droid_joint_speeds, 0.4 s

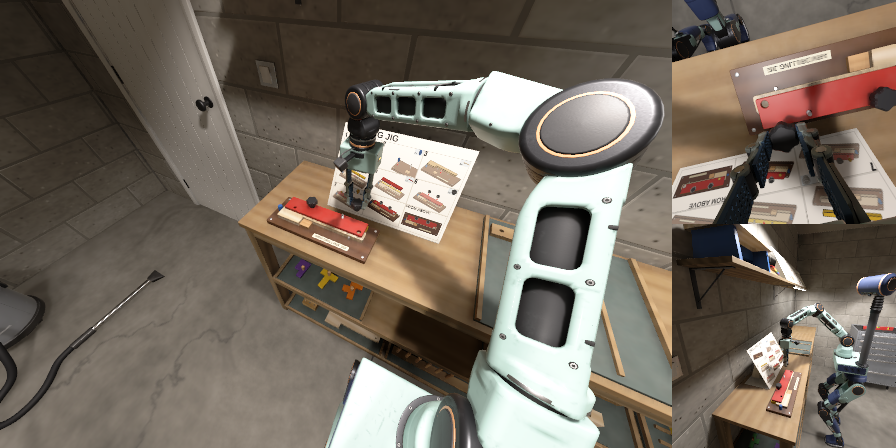R joints -2 46 60 81 -40 77 -117, 470 337 146, -1 -1 -100, -2 100 -1, 35. Torso joints 325. Base. Camera -10 170 609, 59 30 -75, 45 -89 0

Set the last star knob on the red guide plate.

[-0.27, 0.24, -0.07, -0.18, -0.15, -0.02, -0.23, 0.81, 0.000, 0.000, 0.000, 0.000]
